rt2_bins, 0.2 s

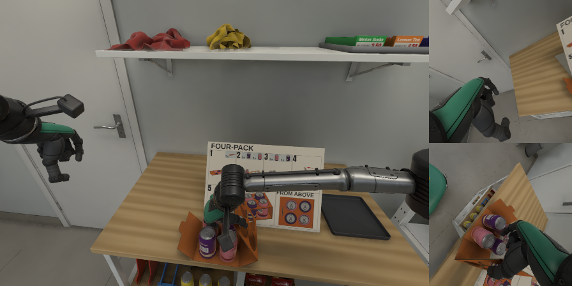R 440 -99 993, 17 -53 -83, 39 81 -43, 52, tips 15 2 124, 15 93 126, 6 44 74, -10 40 66, -21 39 59. L 471 260 1204, -1 0 -100, -100 -9 1, 37, tips 15 -11 112, 15 -82 113, 6 -43 74, -10 -41 66, -21 -39 59. Base. Camera 98 -11 1468, 86 -11 -50, -12 -99 0

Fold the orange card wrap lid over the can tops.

0 124 134 147 124 124 144 118 128 128 129 128 128 128 128 128 128 128 128 128 128 128 128 128 128 128 128 128 128 156 128 128 128 128 128 128 128 128 128 128 128 128 128 128 128 128 128 128
